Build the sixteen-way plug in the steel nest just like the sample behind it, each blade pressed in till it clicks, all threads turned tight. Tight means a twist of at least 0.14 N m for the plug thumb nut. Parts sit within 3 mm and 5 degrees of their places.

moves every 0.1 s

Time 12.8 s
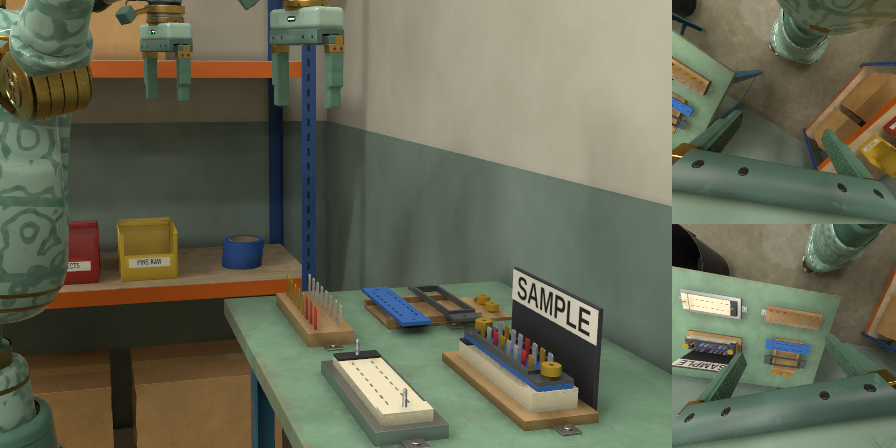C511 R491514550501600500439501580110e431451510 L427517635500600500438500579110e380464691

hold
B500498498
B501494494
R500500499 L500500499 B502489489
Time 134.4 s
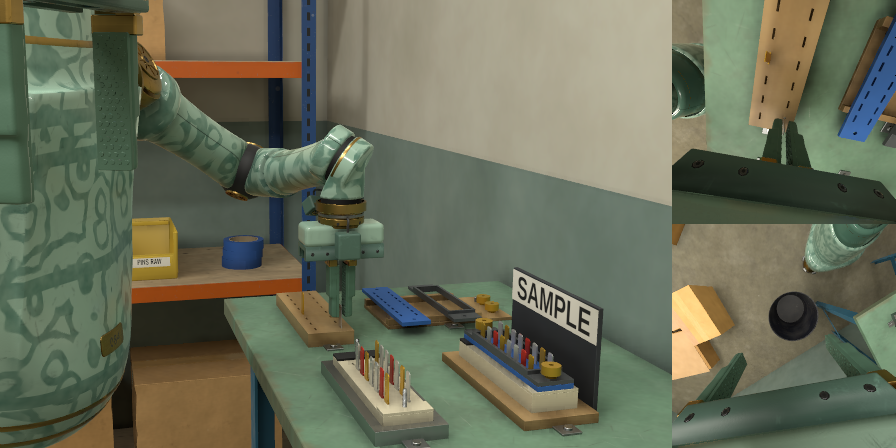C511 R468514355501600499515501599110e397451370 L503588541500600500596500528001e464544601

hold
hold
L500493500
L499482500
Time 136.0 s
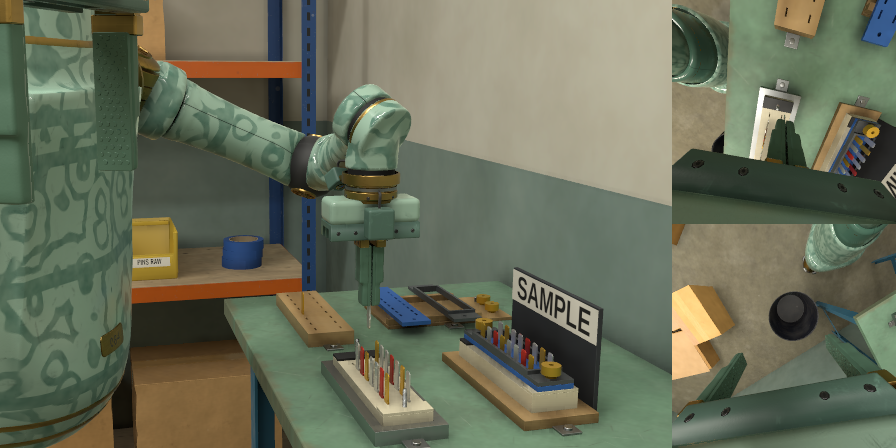C511 R468514354501600499515501599110e397451370 L511573505500600501596500527000e492538572

L503521484
L501520494
L500514499
hold
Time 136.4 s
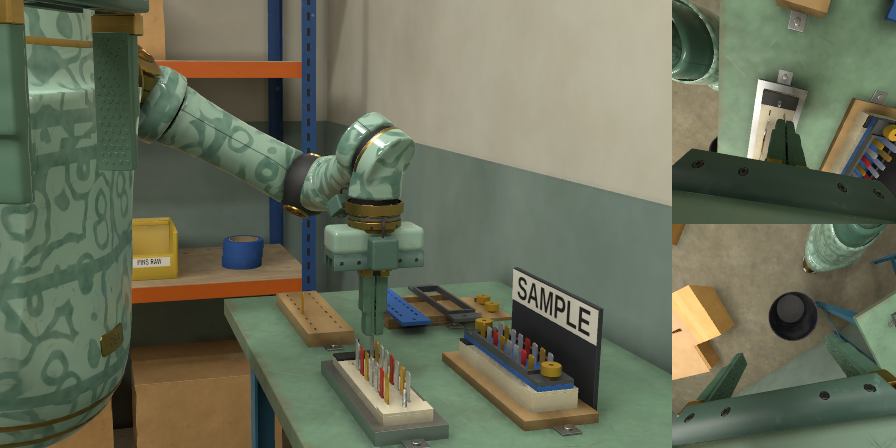C511 R468514355501600499515501599110e397451370 L512581500500600500596500527000e490545567

L500501500
hold
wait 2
L499501500
L499502500
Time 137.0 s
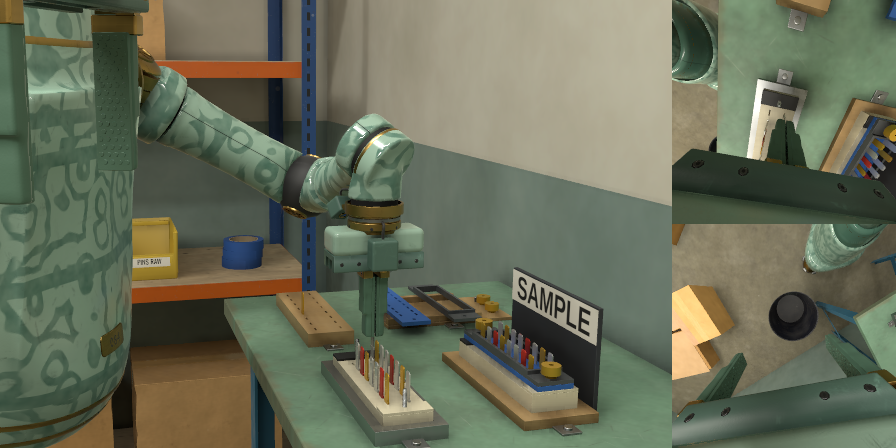C511 R468514355501600499515501599110e397451370 L512582500500600500596500527000e490545567

L500503501
L500504501
hold
hold
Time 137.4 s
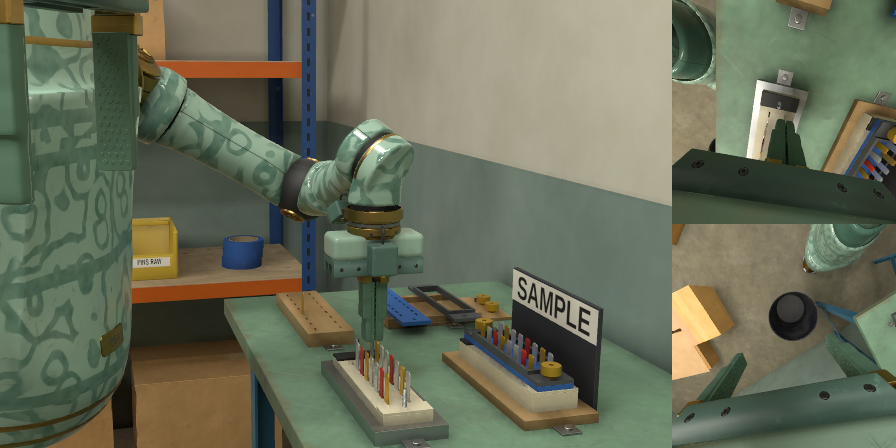C511 R468514355501600499515501599110e397451370 L512583501500600500596500527000e489546567

hold
L500504500
L500508500e494509497
L499511500e493512497
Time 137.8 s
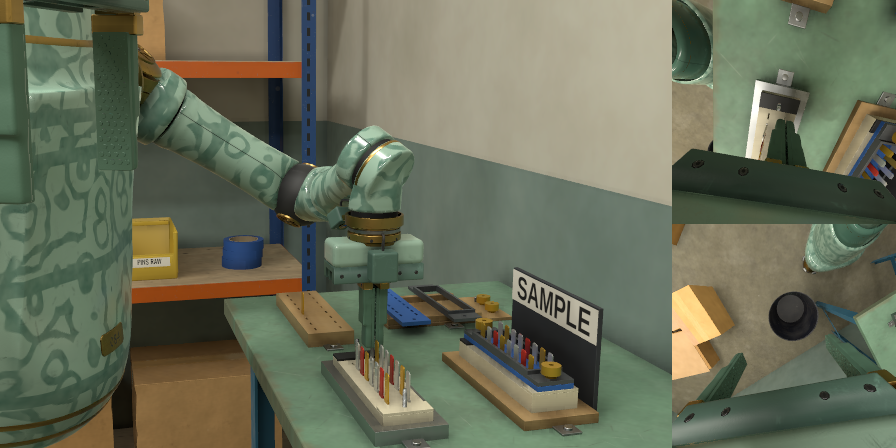C511 R468514355501600499515501599110e397451370 L512585501500600500596500527000e488548567

L500511500e494510498
L499508500
hold
L499504501
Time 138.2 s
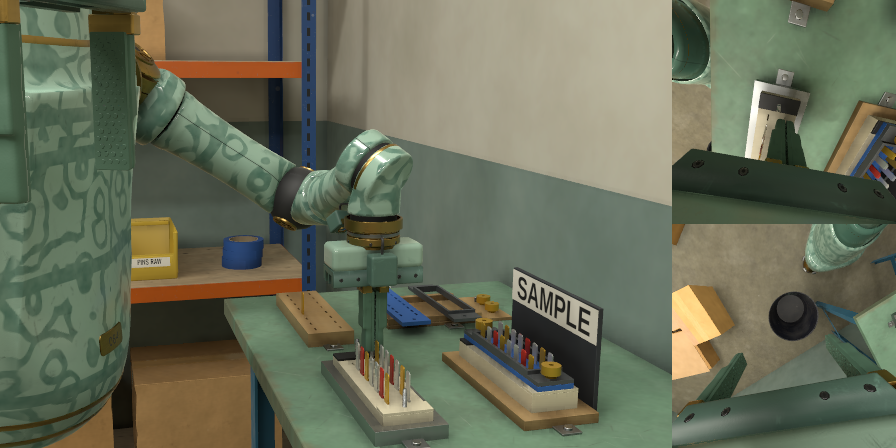C511 R467514355501600499515501599110e397451370 L512586500500600500596500527000e487549566

L499501500500500501515
hold
L500500500
hold
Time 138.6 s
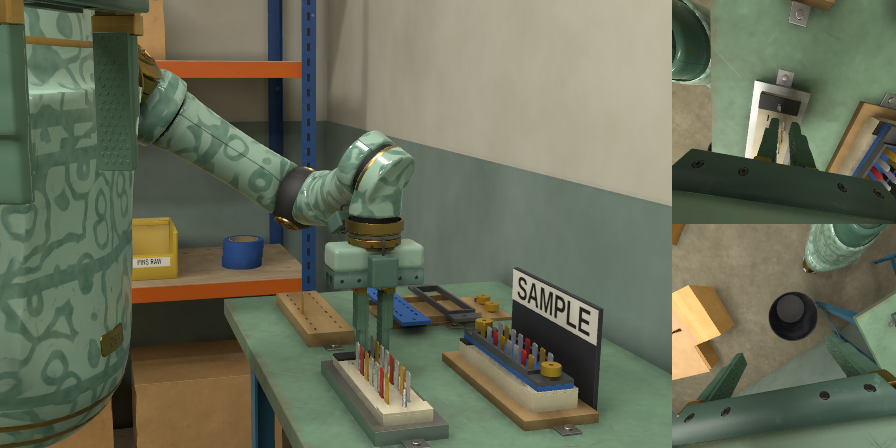C511 R468514355501600499515501599110e397451370 L512586500499600500596501527016e487549566

L500497500
L499488501
L498479504
L495480512
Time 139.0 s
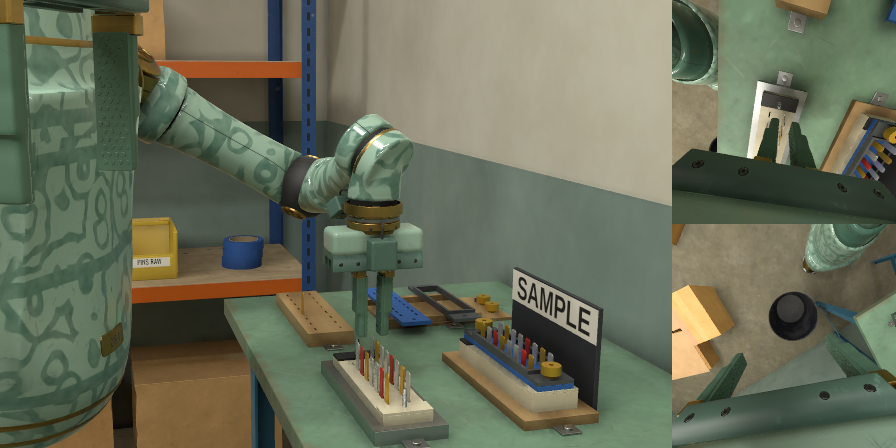C511 R468514354501600499515501599110e397451370 L512580502500600500596500527016e489545568

L490486522e497490523
L485492535e487495534
L482497544e478496542
L480500549e472496546
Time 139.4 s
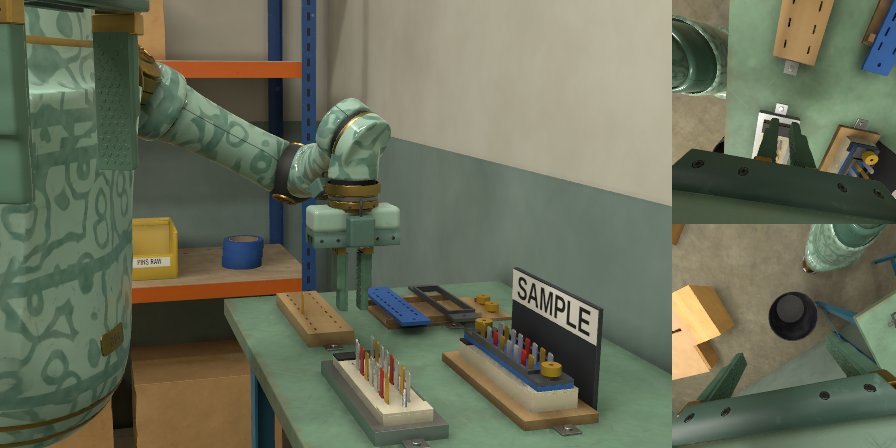C511 R468514355501600499515501599110e397451370 L505577518500600499596500527016e484542582

L479500550e467494546
L479500550e463491545
L479500550e459487544
L479501550e456482541
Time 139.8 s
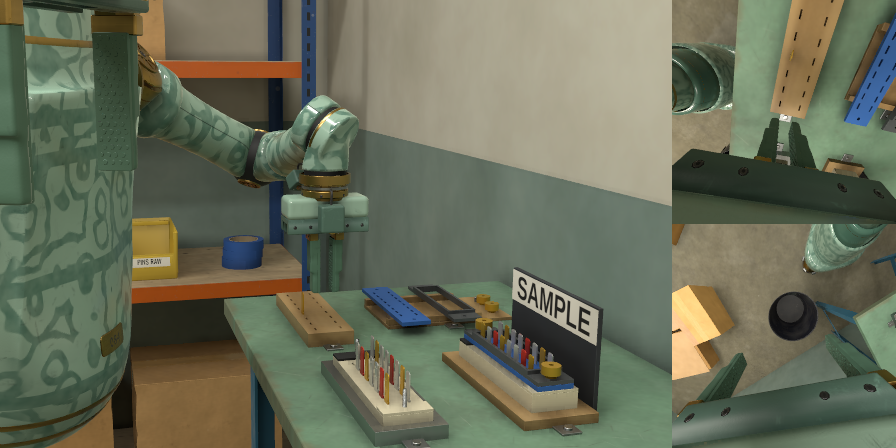C511 R468514355501600499515500599110e397451370 L496578539500600499596500528016e468538602

L480501549
L483502542
L487504532
L492512520
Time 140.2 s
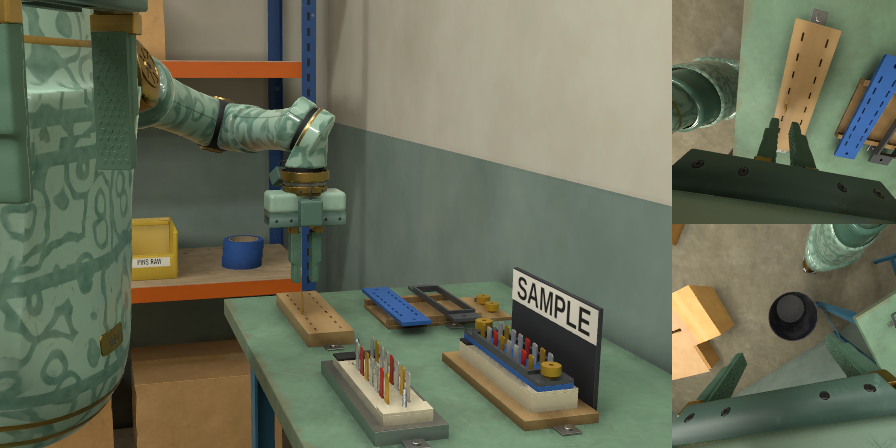C511 R467514355501600499515501599110e397451370 L490579555500600499596500527016e451526616

L496520511
L499520505
L499515501
L499508500
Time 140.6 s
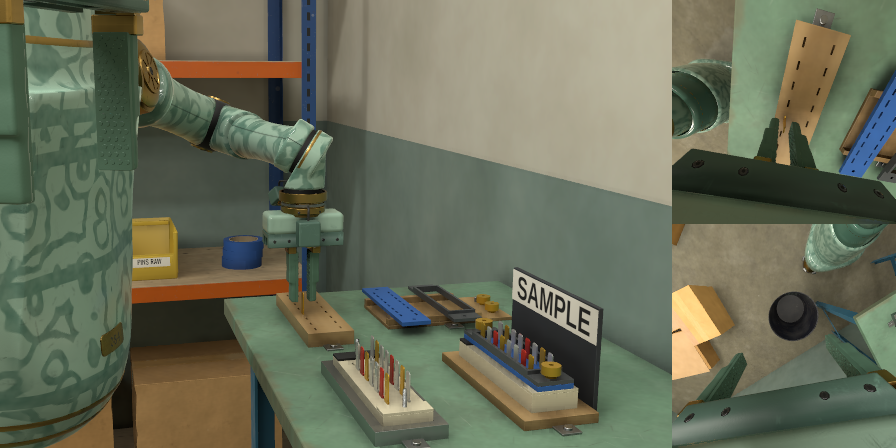C511 R468514355501600499515501599110e397451370 L489587558500600500596501527016e447526617

hold
L500500500
hold
L500500500500500500485
hold
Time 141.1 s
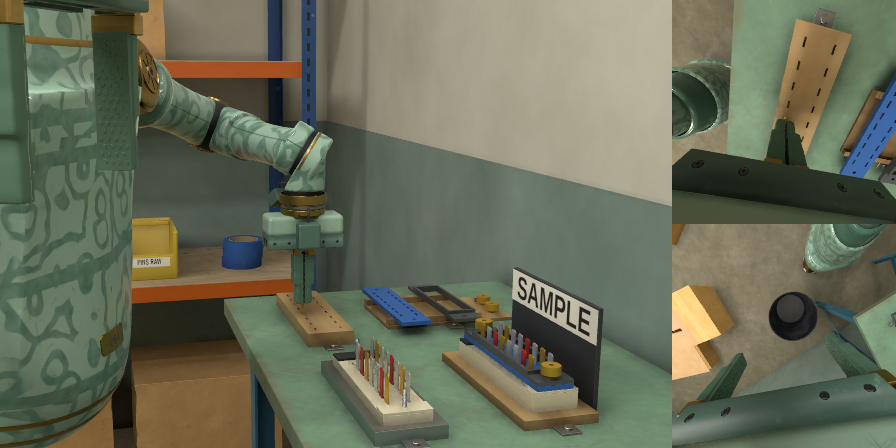C511 R468514355501600499515501599110e397451370 L489587558500600500596500527001e447526617

hold
hold
L499497500
L500486500
L500474500
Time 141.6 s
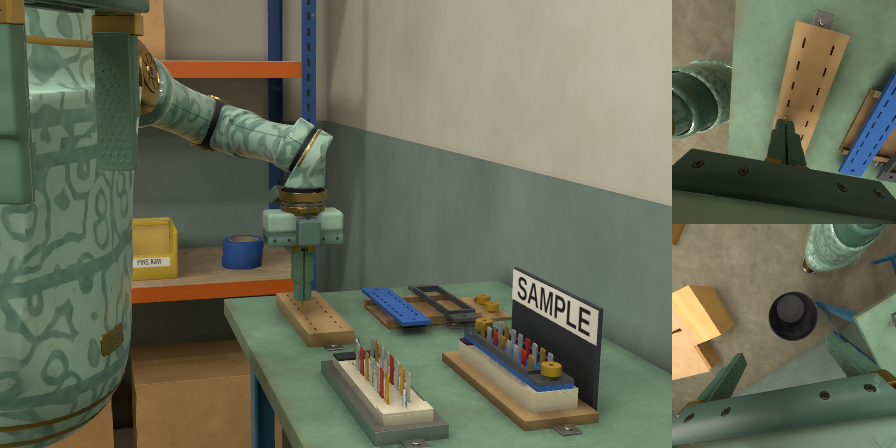C511 R468514355501600499515501599110e397451370 L489585558500600500596500528001e448525617

L500468498
L501468493
L504478482
L509489470
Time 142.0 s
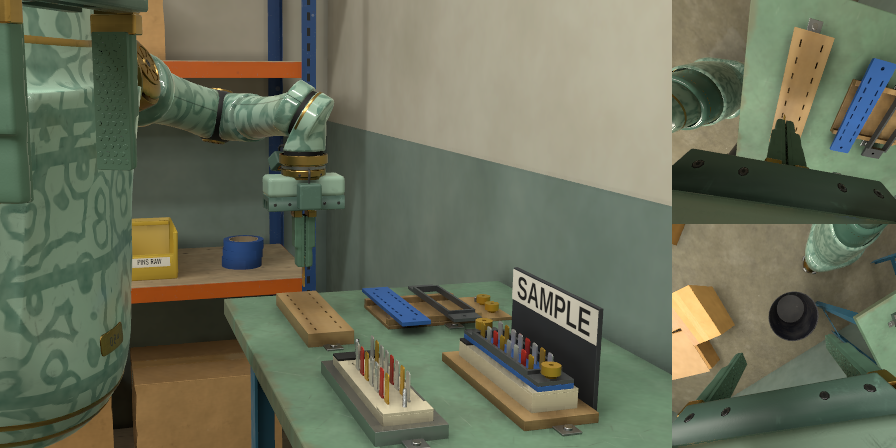C511 R467514355501600499515501599110e397451370 L490572554500600500596500528001e452524616

L513496459
L515499451
L515499448
L515499448e544513455
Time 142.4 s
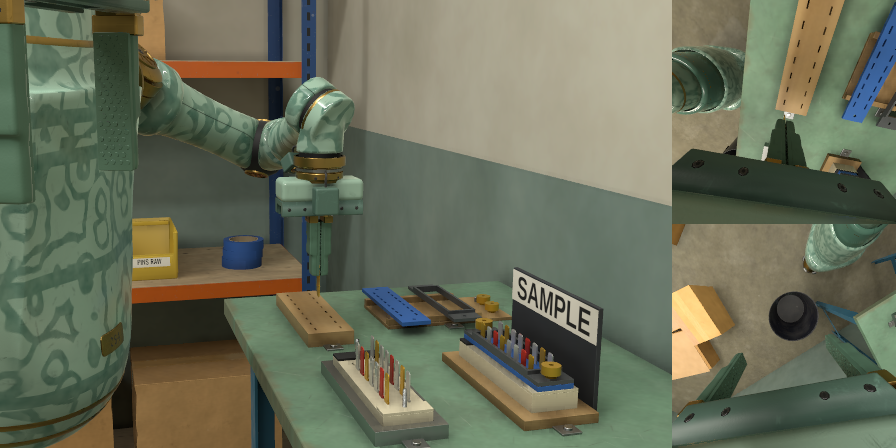C511 R468514355501600499515501599110e397451370 L495571536499600500596501527001e473535600

L515500448e539510453
L515500448e535506452
L514500451e528504454
L513502455e522501458
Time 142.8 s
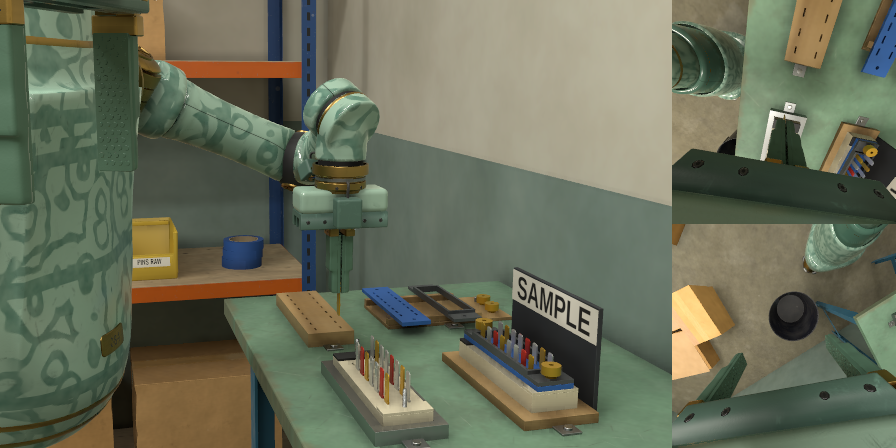C511 R468514354500600499515501599110e397451370 L503571511499600501596500527001e489537579

L510511464e513505468
L507520474
L504522486
L501519495
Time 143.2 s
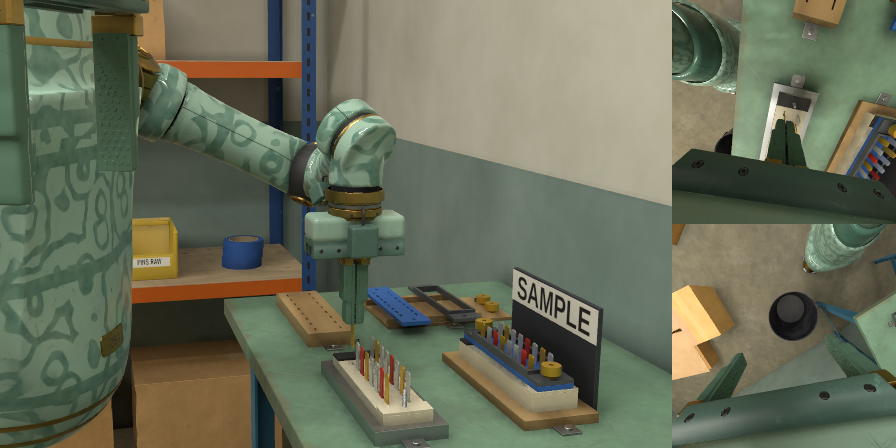C511 R468514354501600499515501599110e397451370 L506577499499600501596500527001e492542568

L500511500
hold
L499501500
hold
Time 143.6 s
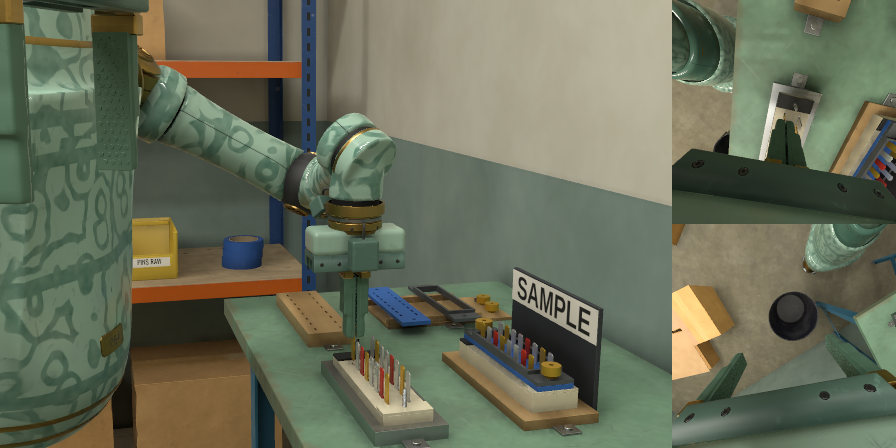C511 R468514355501600499515501599110e397451370 L506581499500600500596500527001e490544568

hold
L500500500
L500502500
L500503500
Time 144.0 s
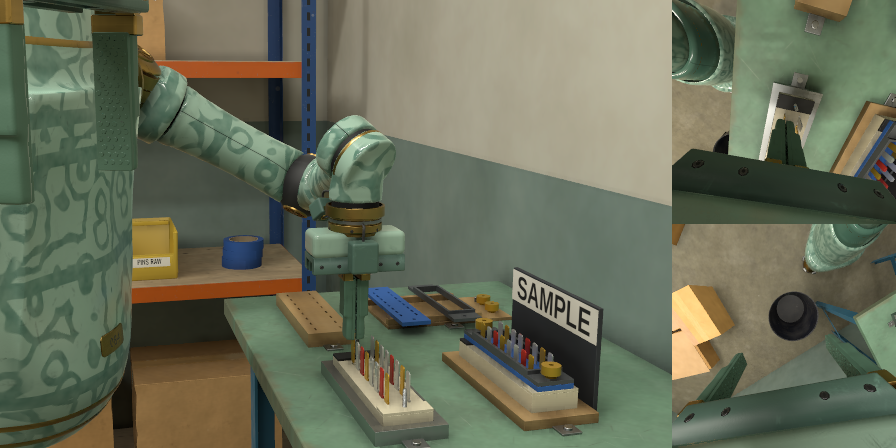C511 R468514355501600499515501599110e397451370 L506582499500600500596500527001e490545567

L500504500
hold
hold
hold
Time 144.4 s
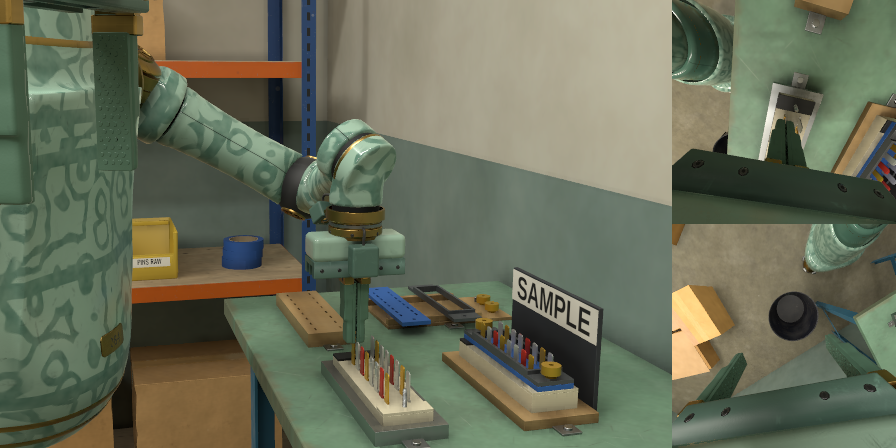C511 R468514355501600499515501599110e397451370 L506583499500600500596500527001e489545567

L500504501
L500508501
L500511500
L499511500
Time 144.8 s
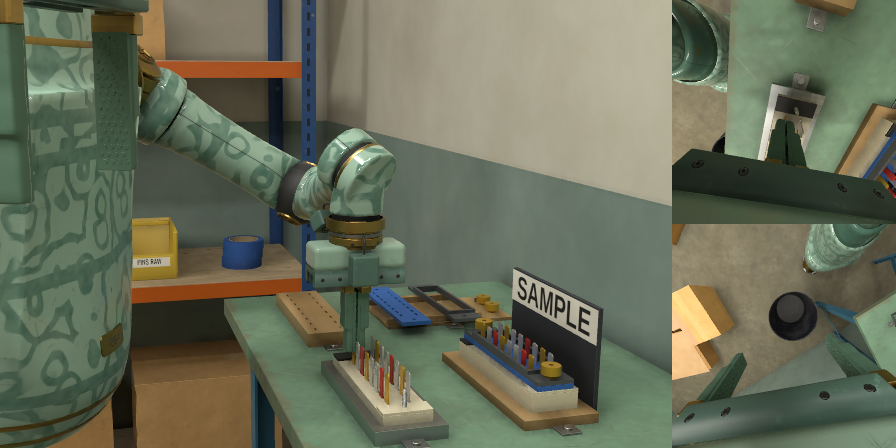C511 R468514355501600499515501599110e397451370 L506586499500600500596500527001e488548567

L499508501e494509498
L500507501501500500500
L500504500
L500501500500500500515
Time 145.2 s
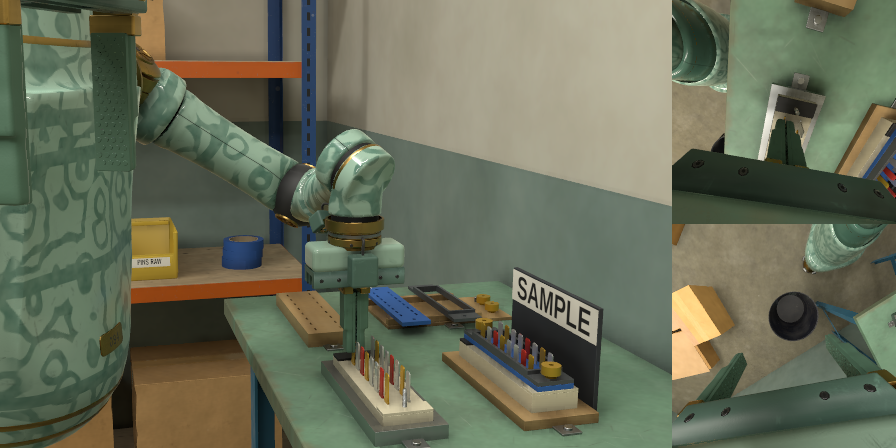C511 R467514355501600499515501599110e397451370 L506586499500600500596500527001e488548567

hold
hold
L499499500
L499497501
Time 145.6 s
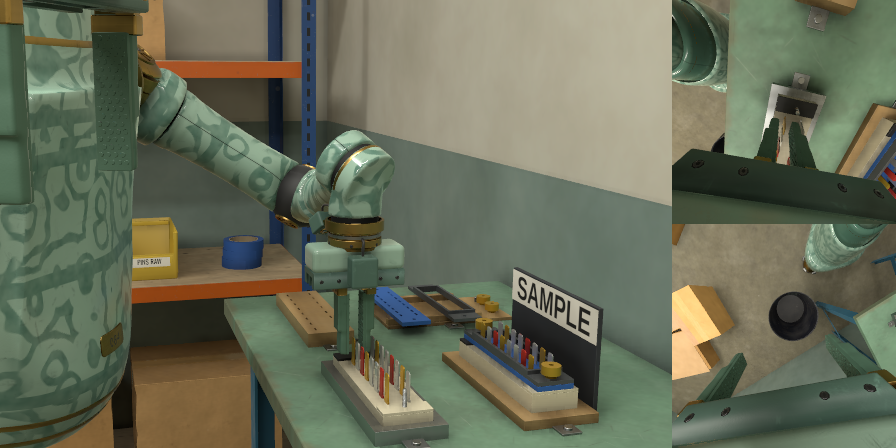C511 R468514354501600499515501599110e397451370 L506586499500600500596500527016e488549567

L500489502
L500481503
L502481511
L505486521
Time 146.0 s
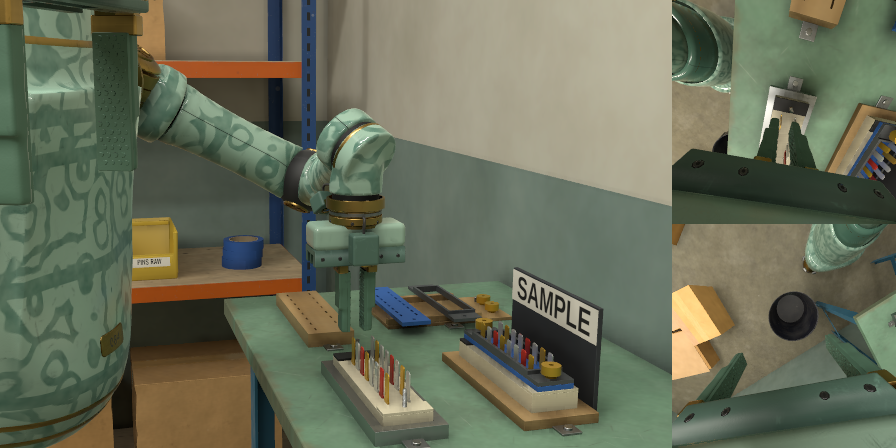C511 R468514354501600499515501599110e397451370 L507580501501600500596499527016e490543570

L508493533e491495526
L510499542500500501540e483500532
L511502547500500501540e479501534
L511502549500500500540e477499534
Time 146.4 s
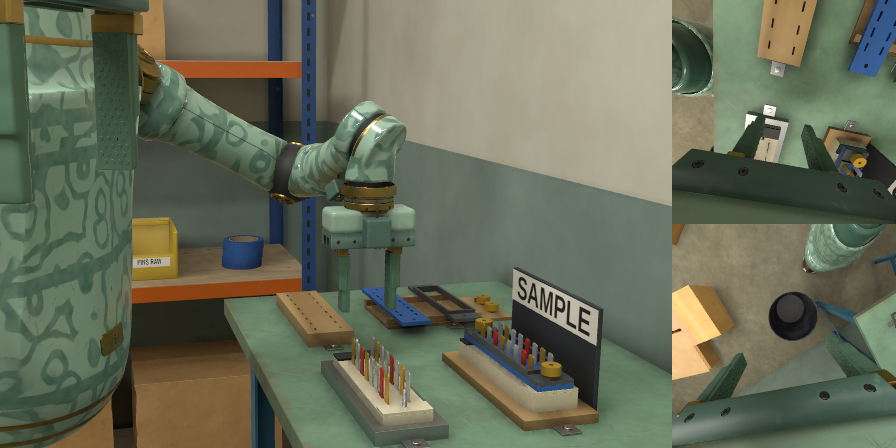C511 R468514355501600499515501599110e397451370 L511579518500600499596501527051e483542583

L511502550e476498532
L512502549e477497529
L512502549e478496525
L512502550e478496523
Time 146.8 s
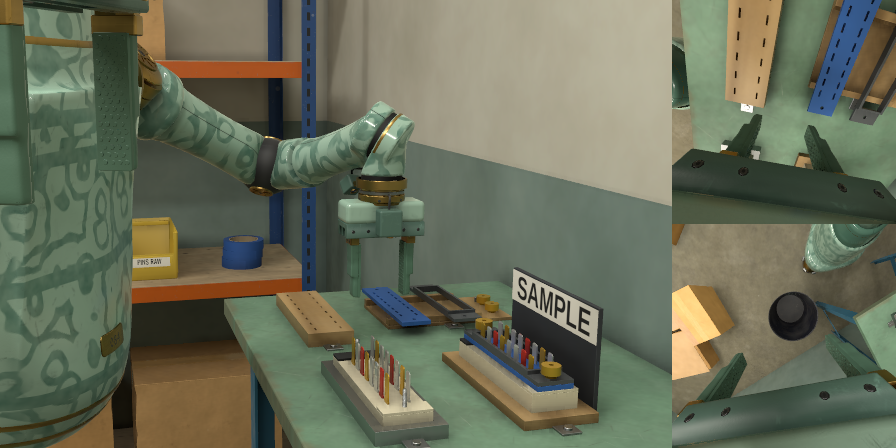C511 R468514355501600499515500599110e397451370 L517580543500600499596501527060e473541596

L512502550e479495520
L512502549e481494518
L511501546501500499500e483494515
L510501540e486495511
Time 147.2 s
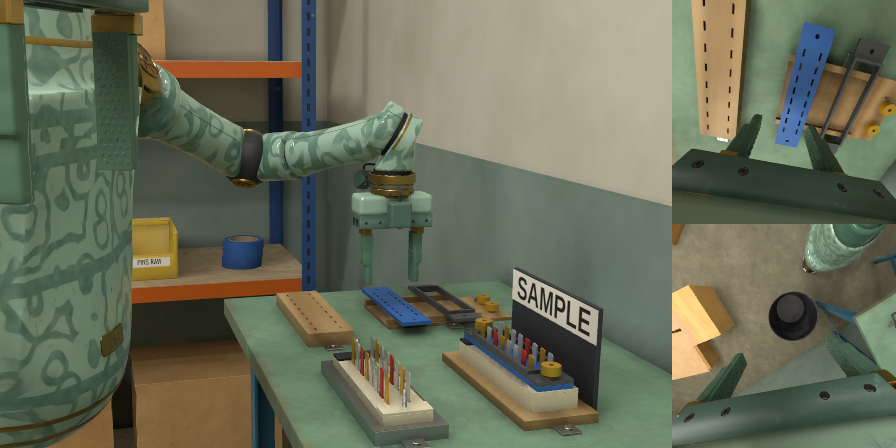C511 R468514355501600499515501599110e397451370 L522581564500600499596500527060e464539604

L507501530e491496507
L504501520e495498504
L502500510
hold
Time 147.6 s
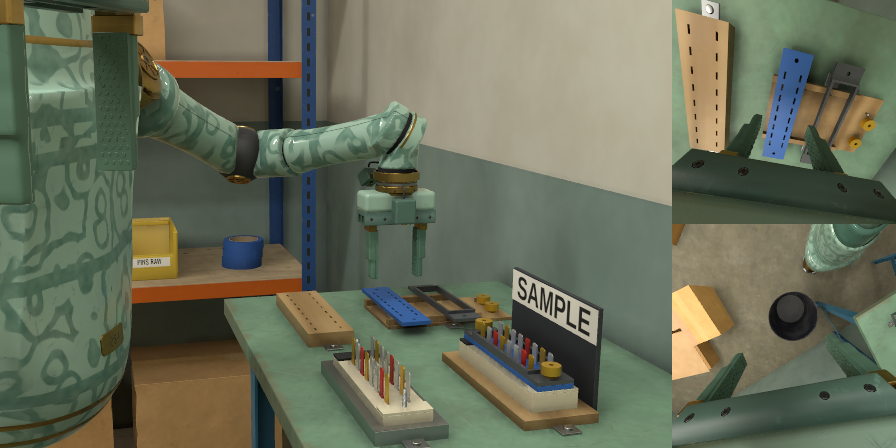C511 R468514355501600499515501599110e397451370 L524581571500600500596500527060e461537606

hold
hold
L500514499
L500527499
L500528499
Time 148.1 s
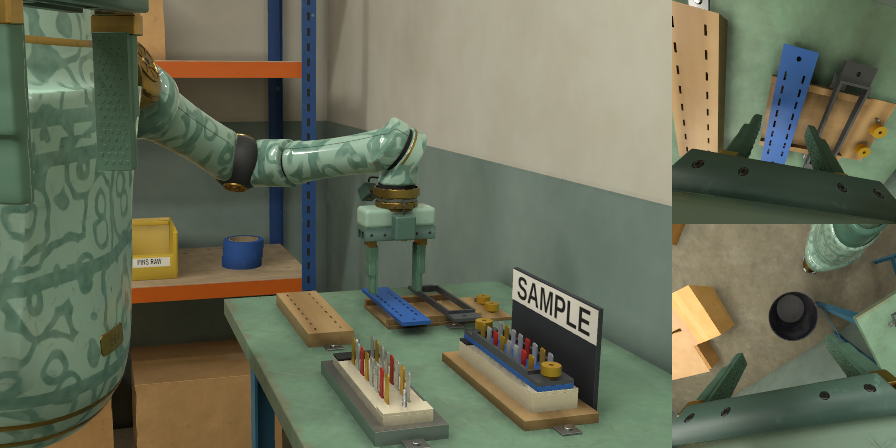C511 R468514355501600499515501599110e397451370 L524589571500600500596500527060e461541605

L500522499
L499512500
L499504500
L500500500
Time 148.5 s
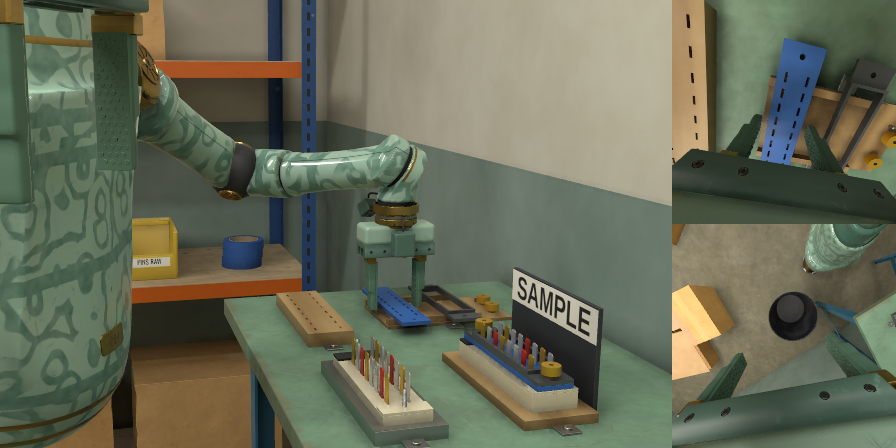C511 R468514355501600499515501599110e397451370 L524593571500600500596500527060e460544604

L500499500500500500460
L500499500500500500460
L500500500500500500460
L500499500500500500490
L499497500500500500490
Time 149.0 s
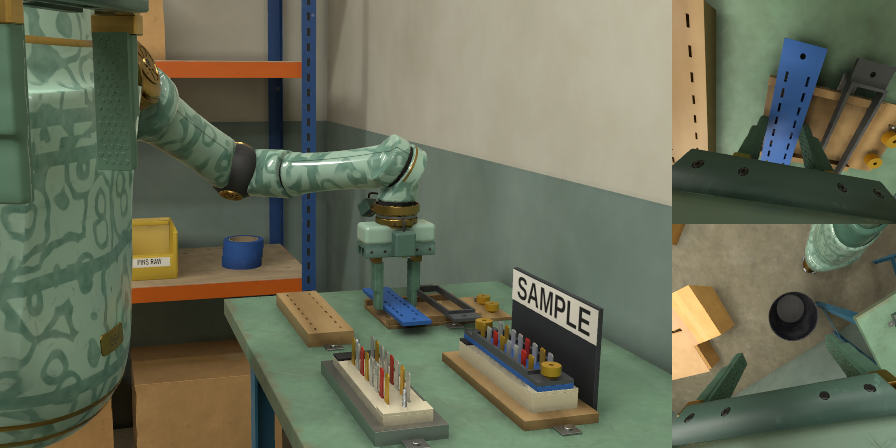C511 R468514355501600499515501599110e397451370 L524593570500600500596500527043e460544604

L499487500500500500490
L499476499
L495470496
L489471491e502486507
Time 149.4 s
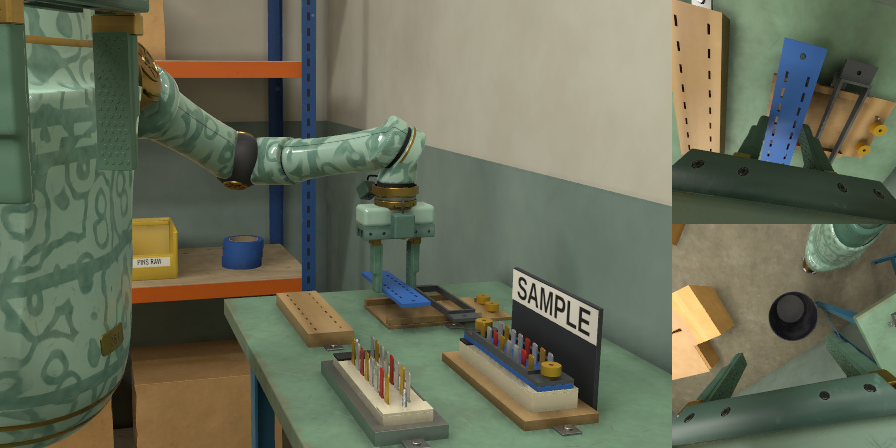C511 R468514355501600499515501599110e397451370 L523585570500600500596500527043e461539606

L481481481
L473492471
L467498465
L466500461
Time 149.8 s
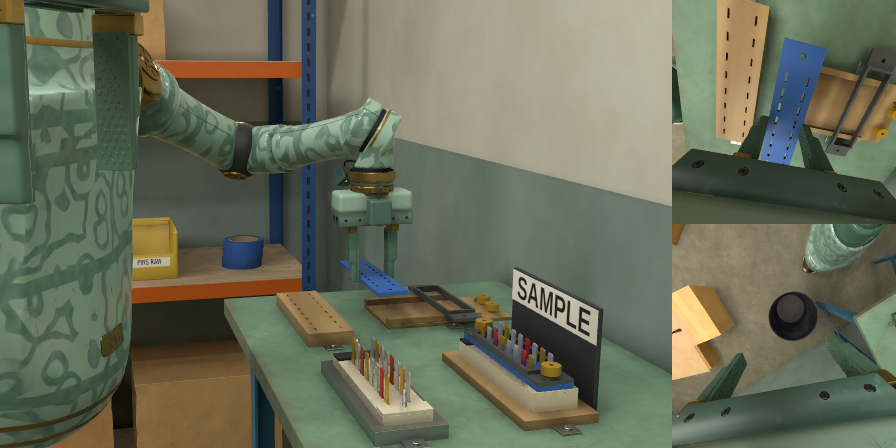C511 R468514355501600499515501599110e397451370 L513579558501600501596499527043e460536608

L471500456
L479500451e522513479
L489500448e530516470
L497500447e534513463
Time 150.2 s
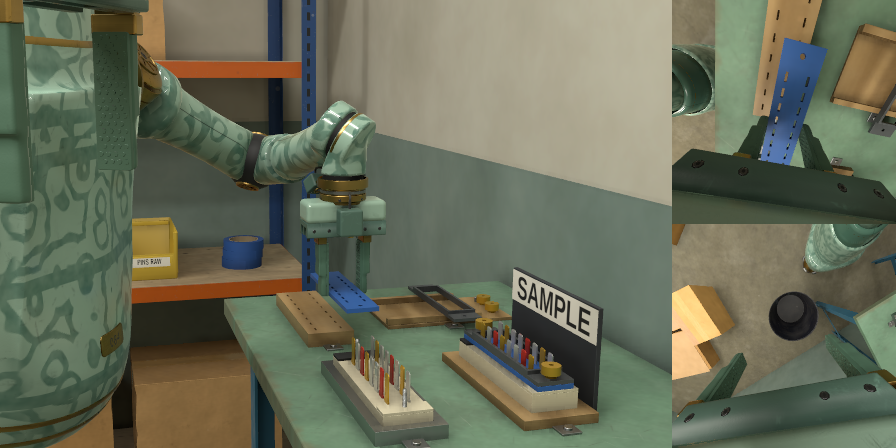C511 R468514355501600499515501599110e397451370 L503579538500600500596500527043e469540600

L505500447e535510459
L509499447e534507455
L511499447e531505454
L512499448e526504453
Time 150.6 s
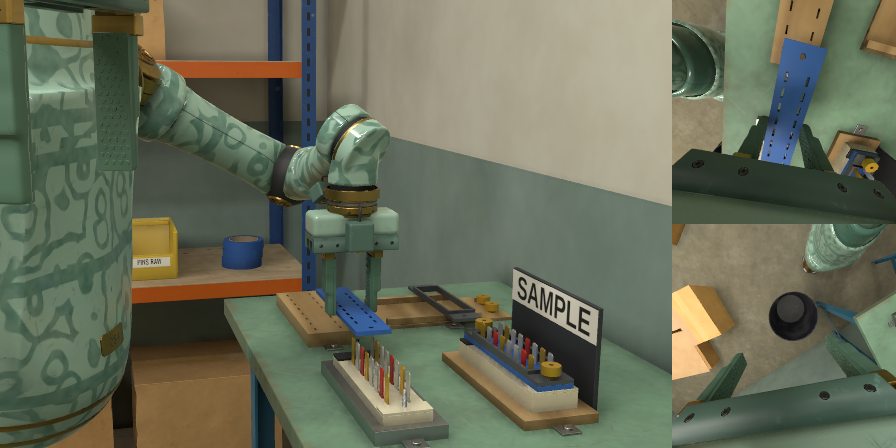C511 R468514355500600499515501599110e397451370 L507579514500600501596500527043e484543581

L512500447e522503451
L511500448e518502451
L510499454e513502455
L509499462e508502463
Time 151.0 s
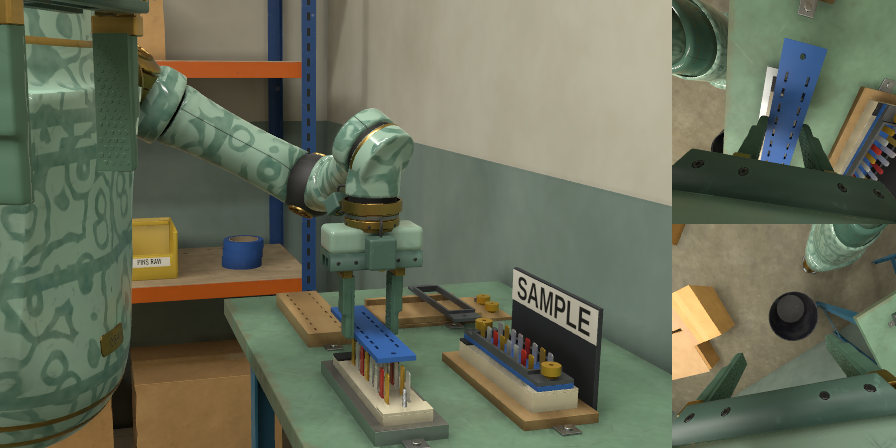C511 R468514354501600499515501599110e397451370 L511580495500600501596500527043e493544560

L506502474e503503474
L503505485e499505484
L501504493
hold
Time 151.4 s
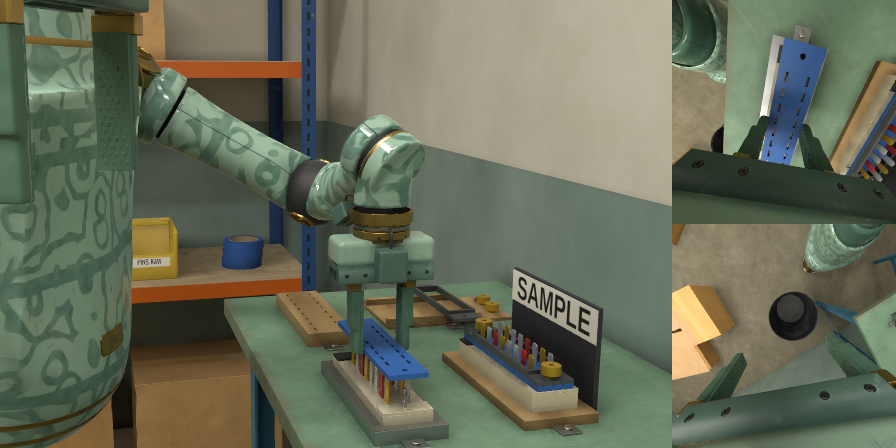C511 R468514355501600499515501599110e397451370 L513581484500600500596500527043e493545552

hold
hold
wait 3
L499500500
L499502500
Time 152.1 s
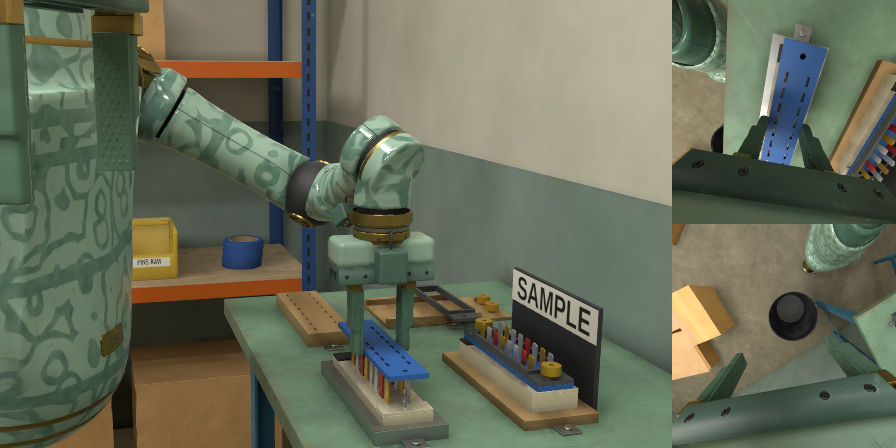C511 R468514355501600499515501599110e397451370 L513581484500600500596500527043e493545552

L500504500
L500505500
L499505500
L499505500
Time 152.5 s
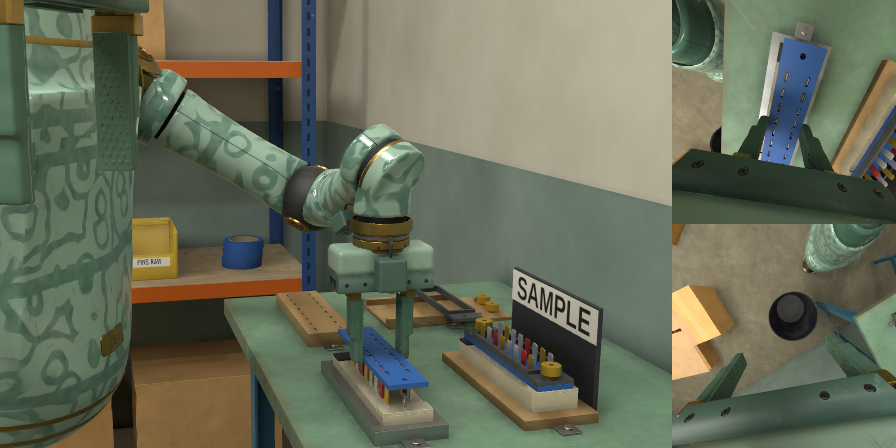C511 R468514355501600499515501599110e397451370 L513584484500600500596500527043e492547551

L500505500
L500505500
L499505500
L499505500
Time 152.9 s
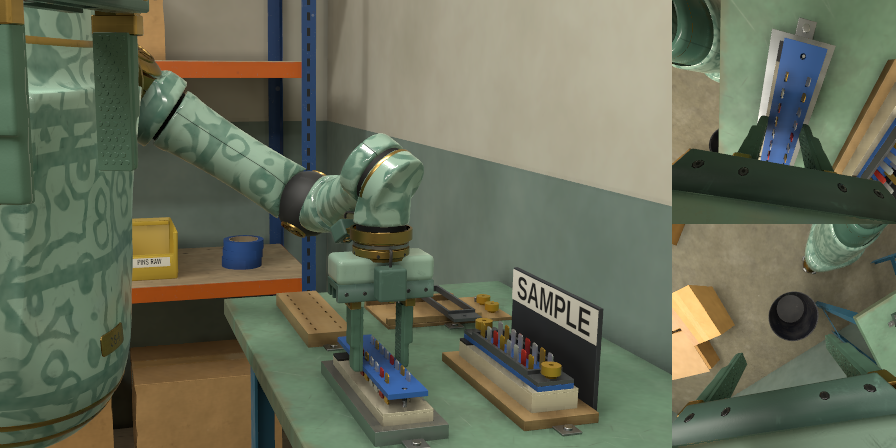C511 R468514355501600499515501599110e397451370 L513586484500600500596500527043e491549551

L500505500
L500505500
L500505501
L500505501
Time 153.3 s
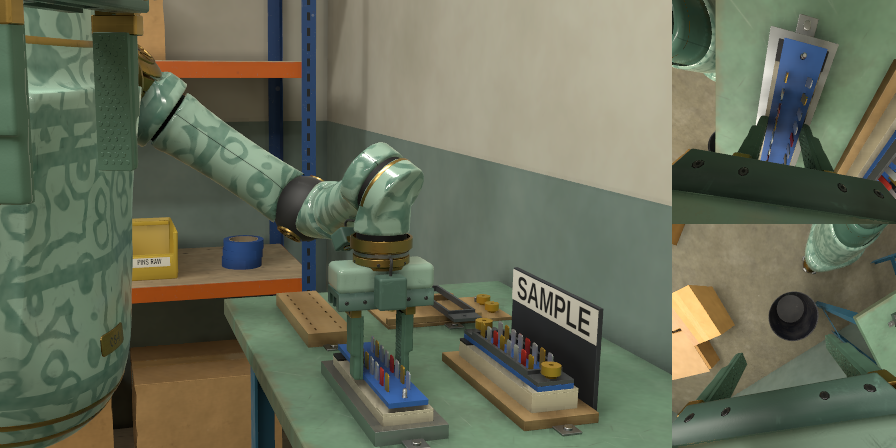C511 R468514355501600499515501599110e397451370 L513589484500600500596500527043e490551551

L500505500
L499504500
Le497504498
hold
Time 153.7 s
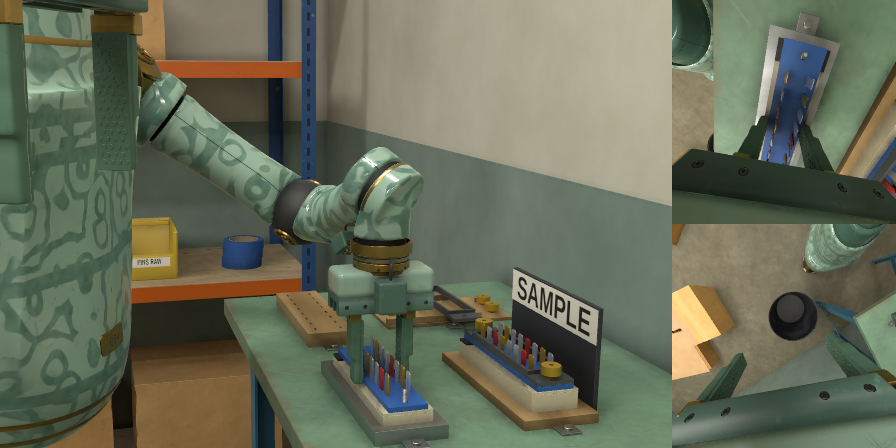C511 R468514354501600499515501599110e397451370 L513590484500600500596500527043e489552551

hold
L500500500
L500500500500500500510
L500499500500500500509
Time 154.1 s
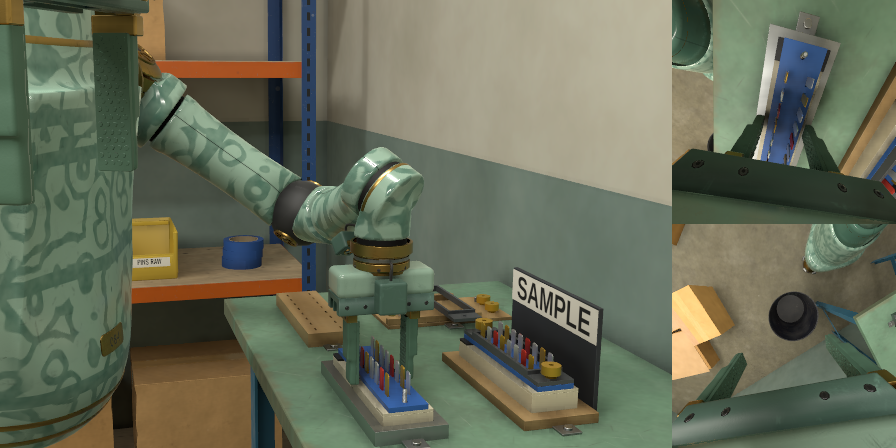C511 R468514355501600499515501599110e397451370 L513590484500600500596500527053e489552550

hold
hold
L499498501
L499487500
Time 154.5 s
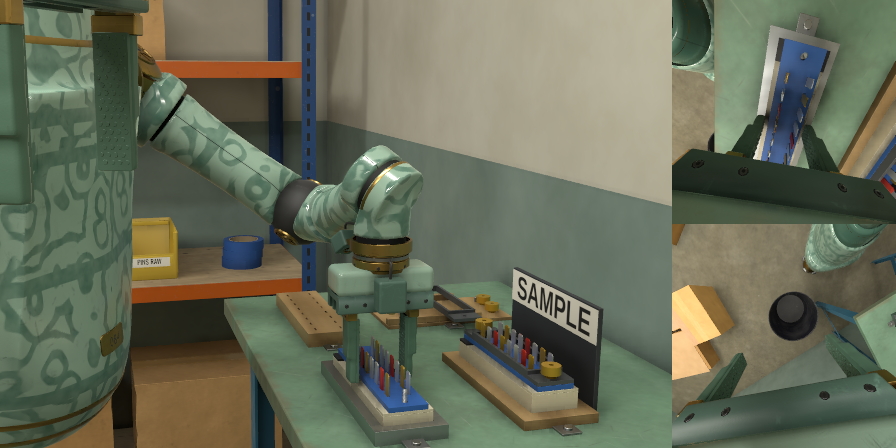C511 R468514355501600499515501599110e397451370 L513589484500600500596500527052e489552551

L500476501
L503473508
L506477517
L510487530e501492524
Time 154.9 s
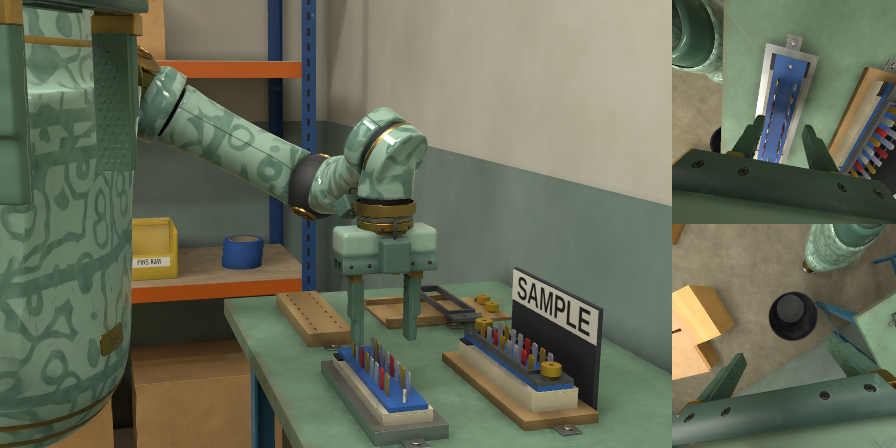C511 R468514354501600499515501599110e397451370 L515578489501600500596499527052e494543555

L514496541500500500508e493500531
L517501548e489502535
L518501552e487502535
L518502553e486502533
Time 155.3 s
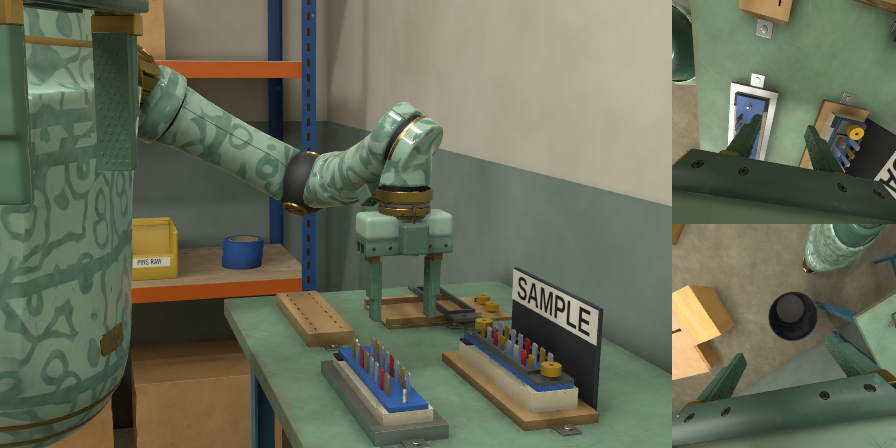C511 R468514355501600499515500599110e397451370 L523579511500600499596500527060e489544570

L519501553e485500531
L519501553e485500527
L519501552e486500523
L519501552e487500520
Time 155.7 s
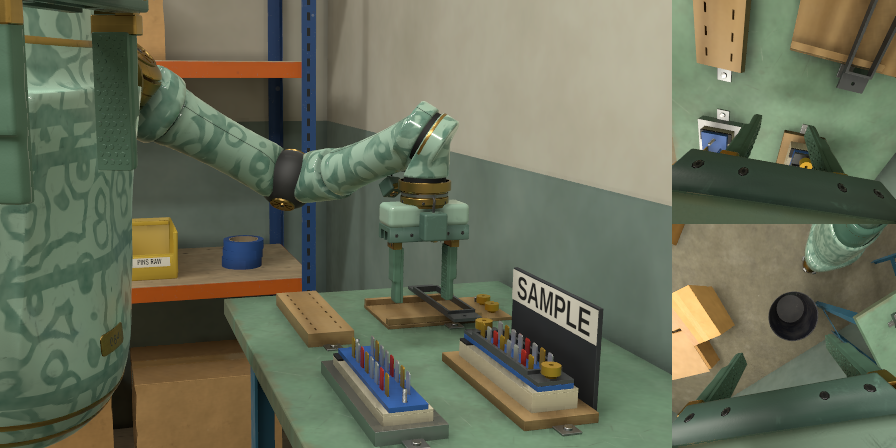C511 R468514355501600499515501599110e397451370 L530579531500600499596500527060e483544582

L520501553e488499518
L519501553e489499514
L519501552e491499511
L518501549e494499508
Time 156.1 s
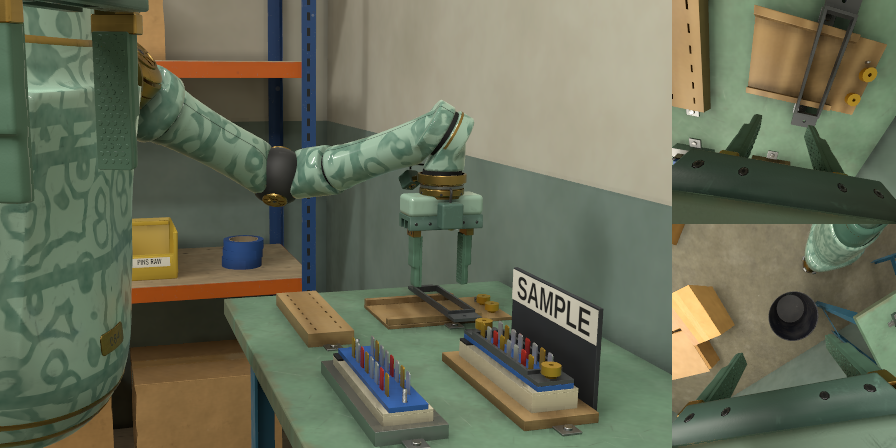C511 R468514355501600499515501599110e397451370 L539580554499600500596501527060e478544589

L517501545e497499505
L513501534e499499502
L508500522e499499501
L504499511
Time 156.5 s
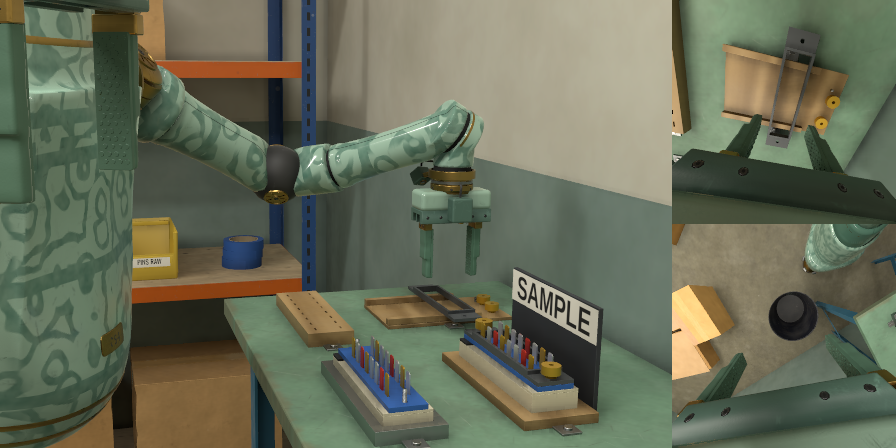C511 R468514355501600499515501599110e397451370 L544580570499600500596501527060e477543590

hold
hold
hold
L499514498
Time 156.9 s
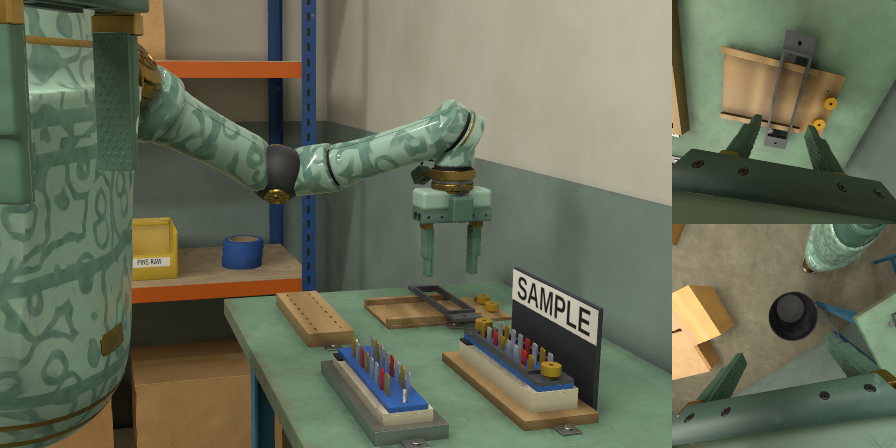C511 R468514355501600499515501599110e397451370 L545581571500600500596500527060e477543590

L499527498
L499528499
L500522499
L500513500500500499500
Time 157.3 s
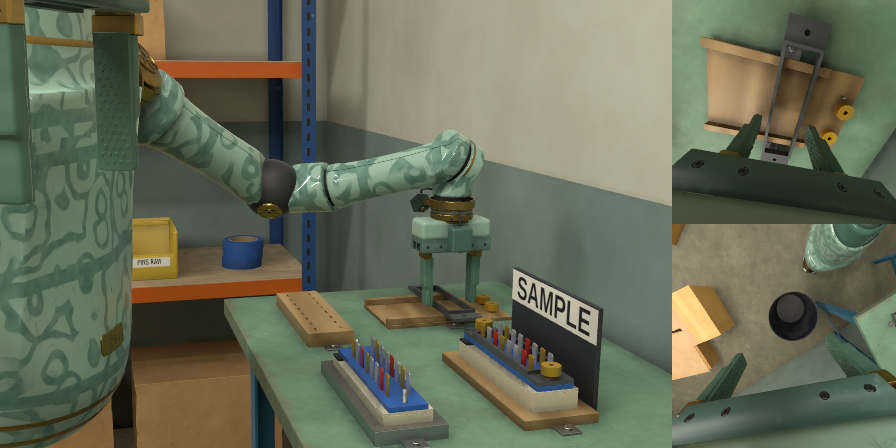C511 R468514355501600499515501599110e397451370 L544592570499600500596501527060e475549587

hold
L499500500
L499499500500500500460
L500499500500500500460
